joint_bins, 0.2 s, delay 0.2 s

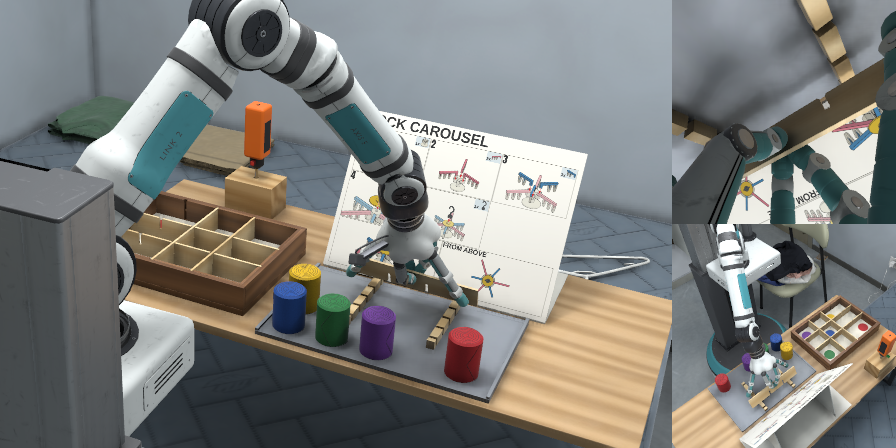R joints 31 34 104 36 21 -60, 627 -281 404, 45 -3 -89, 89 -4 45, 2, tips 0 -9 147, 100 -33 139, 6 7 147, -7 7 147, -100 -32 140. Torso joints 600. Camera -841 -644 1257, 84 29 -46, 35 -93 6

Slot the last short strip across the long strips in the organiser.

128 120 127 117 136 140 0 128 128 128 127 128 128 128 128 128 128 128 128 128 128 128 128
